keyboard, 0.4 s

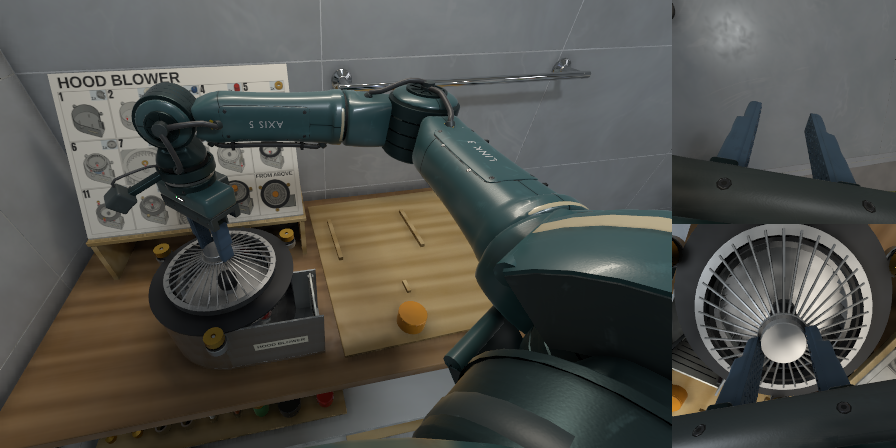R -192 337 347, 0 100 0, -83 0 56, 39. L -179 919 -458, 34 90 -27, 2 -29 -96, 41. Base. Head -40 40. Camera 1315, 0 64 77, 100 0 0

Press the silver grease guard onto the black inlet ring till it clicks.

R> f7 x11
